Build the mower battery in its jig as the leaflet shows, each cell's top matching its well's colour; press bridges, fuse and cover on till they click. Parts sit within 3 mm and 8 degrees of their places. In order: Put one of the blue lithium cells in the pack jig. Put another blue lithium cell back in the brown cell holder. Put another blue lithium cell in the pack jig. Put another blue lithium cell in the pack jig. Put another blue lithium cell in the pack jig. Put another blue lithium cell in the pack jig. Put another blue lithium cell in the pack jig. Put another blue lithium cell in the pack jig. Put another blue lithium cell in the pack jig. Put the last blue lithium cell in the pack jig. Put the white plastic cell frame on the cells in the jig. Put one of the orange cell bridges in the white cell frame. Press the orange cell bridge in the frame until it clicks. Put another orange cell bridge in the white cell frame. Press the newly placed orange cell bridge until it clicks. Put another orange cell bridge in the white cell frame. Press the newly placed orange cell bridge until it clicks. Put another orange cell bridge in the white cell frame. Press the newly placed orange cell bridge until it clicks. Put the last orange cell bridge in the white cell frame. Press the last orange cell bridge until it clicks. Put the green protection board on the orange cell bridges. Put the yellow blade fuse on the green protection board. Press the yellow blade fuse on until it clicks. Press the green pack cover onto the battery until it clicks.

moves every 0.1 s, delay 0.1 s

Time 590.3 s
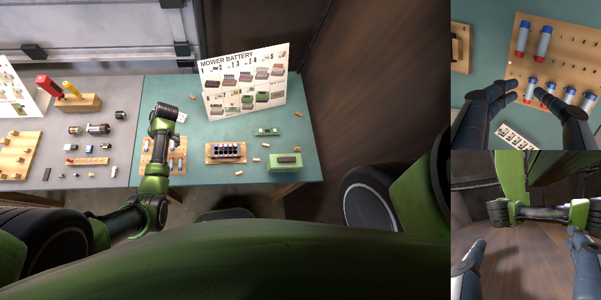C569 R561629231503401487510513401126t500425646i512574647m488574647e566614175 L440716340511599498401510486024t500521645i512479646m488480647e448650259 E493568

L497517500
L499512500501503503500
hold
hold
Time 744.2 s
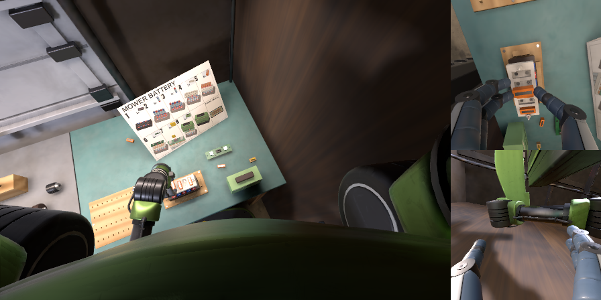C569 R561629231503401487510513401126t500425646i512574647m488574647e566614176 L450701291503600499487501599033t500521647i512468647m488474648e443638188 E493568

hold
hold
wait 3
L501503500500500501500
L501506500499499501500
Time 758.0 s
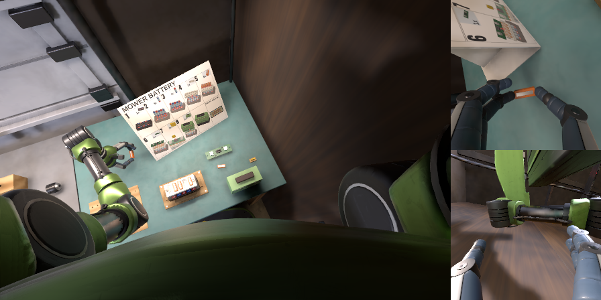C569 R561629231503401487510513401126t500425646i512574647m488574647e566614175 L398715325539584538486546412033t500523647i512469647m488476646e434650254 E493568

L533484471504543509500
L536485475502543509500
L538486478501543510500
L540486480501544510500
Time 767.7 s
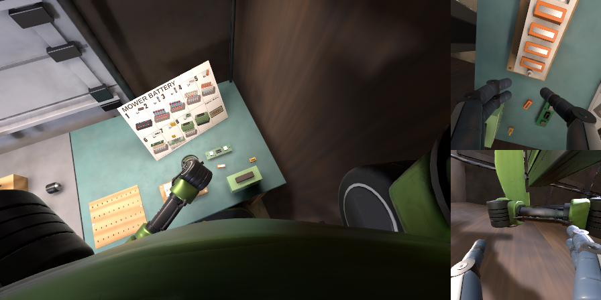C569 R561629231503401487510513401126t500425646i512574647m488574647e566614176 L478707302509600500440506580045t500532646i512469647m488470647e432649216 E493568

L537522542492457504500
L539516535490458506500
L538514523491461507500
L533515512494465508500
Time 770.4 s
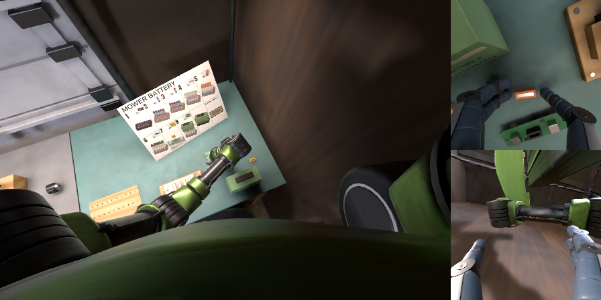C569 R561629231503401487510513401126t500425646i512574647m488574647e566614175 L498728316501600492401502512045t500532646i512469647m488470647e461650255 E493568

hold
Lt500493500m500505500
Lt500495501m500507499
Lt500494501m500508499
Lt500494500m500508498
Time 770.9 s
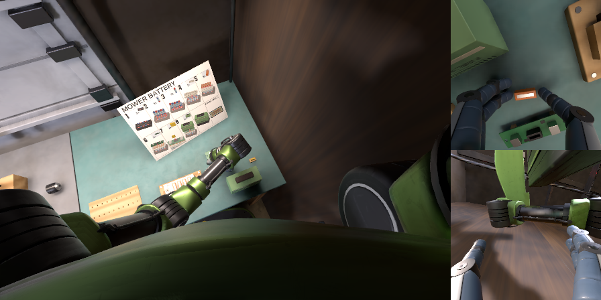C569 R561629231503401487510513401126t500425646i512574647m488574647e566614175 L499728316501600492401502512039t500527646i512469647m488473647e462650255 E493568

Lt500492500m500507499
Lt500492499m500508498
hold
Lm500509497
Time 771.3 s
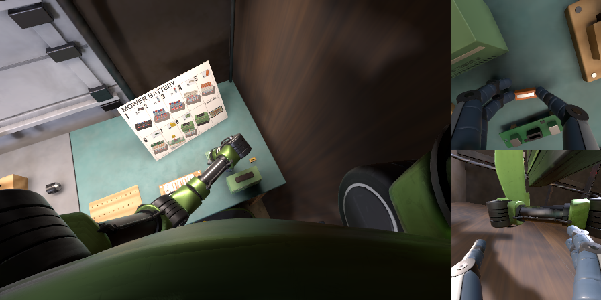C569 R561629231503401487510513401126t500425646i512574647m488574647e566614175 L498728316501600492401502512034t500524647i512469647m488476646e462650255 E493568

hold
hold
L498492500500501499500
L496484501500504496500
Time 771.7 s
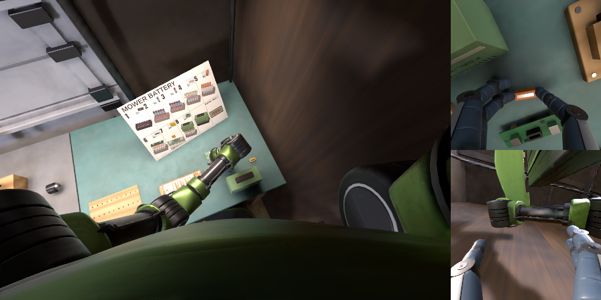C569 R561629231503401487510513401126t500425646i512574647m488574647e566614175 L498728316501600492401502512034t500524647i512469647m488476646e462650255 E493568

L489478501503510491500
L480477500507517485500
L469475496512525483500
L461472491516530484500
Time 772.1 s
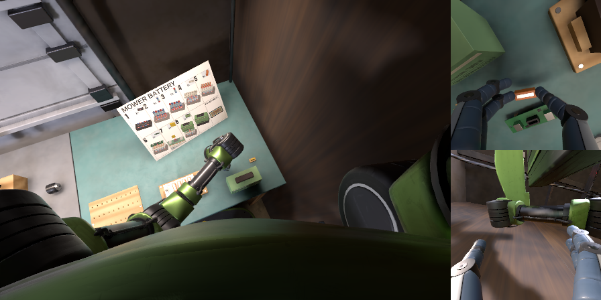C569 R561629231503401487510513401126t500425646i512574647m488574647e566614175 L495721317512599495404513525034t500524647i512469647m488476646e455652248 E493568

L458470482518535489500
L458468475517537494500
L460464467512539501500
L461461462507539507500
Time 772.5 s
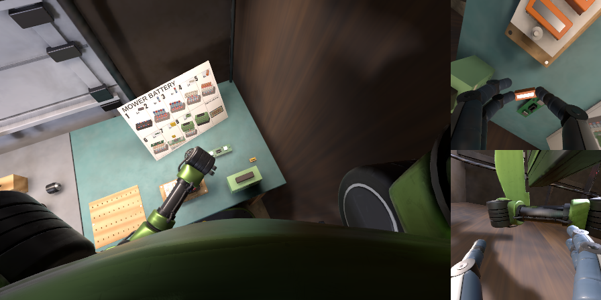C569 R561629231503401487510513401126t500425646i512574647m488574647e567614176 L482711311525597505425516564034t500524647i512469647m488476646e440652225 E493568

L457462460504535511500
L450467460503531512500
L442476463500528515500
L439485466498526517500
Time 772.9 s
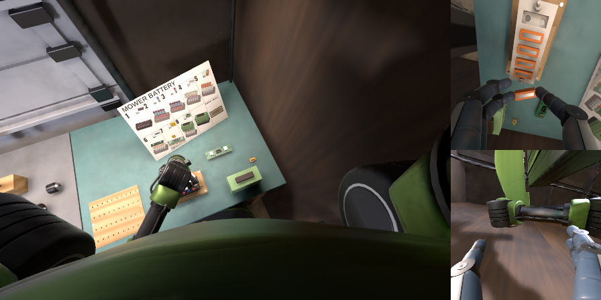C569 R561629231503401487510513401126t500425646i512574647m488574647e566614176 L466698298515599502455505589034t500524647i512469647m488476646e432645204 E493568

L445497472497525518500
L455507479497523516500
L471516487497517511500
L485520494498509507500
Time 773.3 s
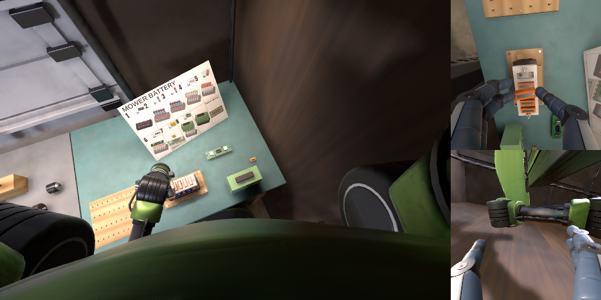C569 R561629232503401487510513401126t500425646i512574647m488574647e566614176 L448697288496600498482502598034t500524647i512469647m488476646e438638189 E493568

L494515499499504503500
L498508500
L499503501
hold
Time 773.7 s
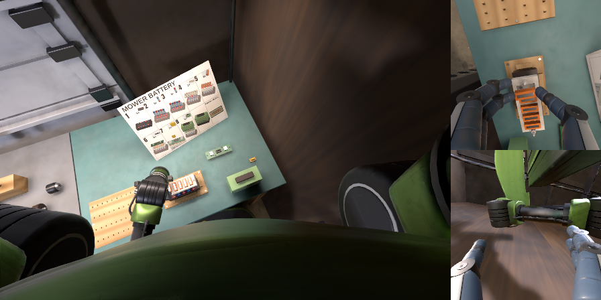C569 R561629231503401487510513401126t500425646i512574647m488574647e566614176 L445702287492600497487502599034t500524647i512469647m488476646e441637187 E493568

hold
hold
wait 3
L501500502
hold
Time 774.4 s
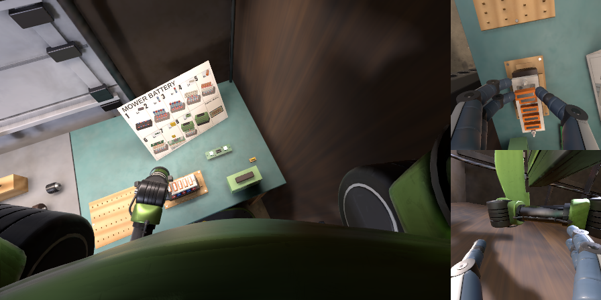C569 R561629231503401487510513401126t500425646i512574647m488574647e566614176 L445702287492600497487502599034t500524647i512469647m488476646e441637187 E493568

hold
hold
L499503501501501501500
L499506501501502501500
L499508501501502501500
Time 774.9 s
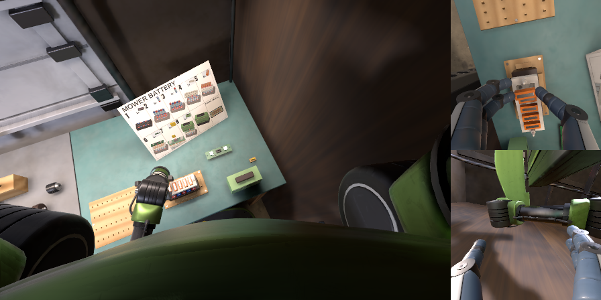C569 R561629231503401487510513401126t500425646i512574647m488574647e566614176 L445702288492600497487502599034t500524647i512469647m488476646e440637187 E493568

L499508501
L499507501
L500507501
hold
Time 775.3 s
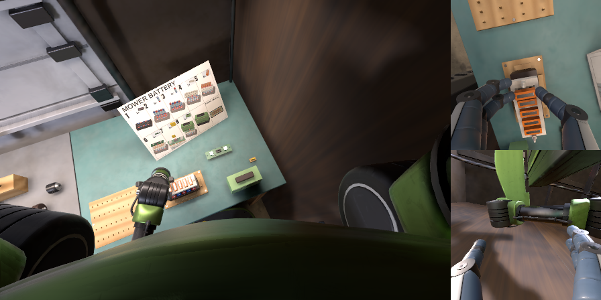C569 R561629232503401487510513401126t500425646i512574647m488574647e566614176 L445705288491600498489501599034t500524647i512469647m488476646e440637187 E493568

hold
hold
hold
Lt500497499m500505499
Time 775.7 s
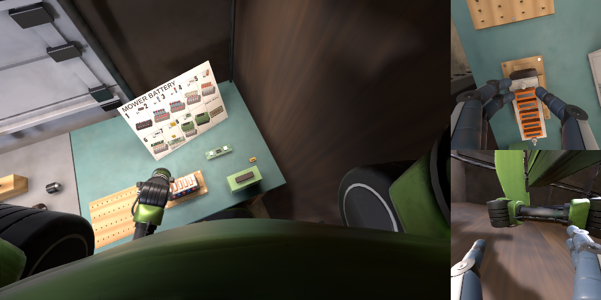C569 R561629232503401487510513401126t500425646i512574647m488574647e566614176 L445706288491600498489501599034t500524647i512469647m488476646e440637187 E493568

L500500501t500499500m500501500
Lt500501500i500498500m500499500
Lt500503500i500497500m500497500
Lt500504500i500495500m500496500
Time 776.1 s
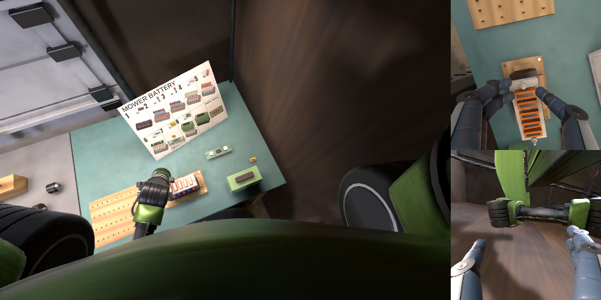C569 R561629232503401487510513401126t500425646i512574647m488574647e566614176 L445706288491600498489501599035t500524647i512469647m488475646e440637187 E493568

Lt500509499i500494500m500494500
Lt500507499i500498500m500496500
Lt500504499i500502500m500498500
Li500505500
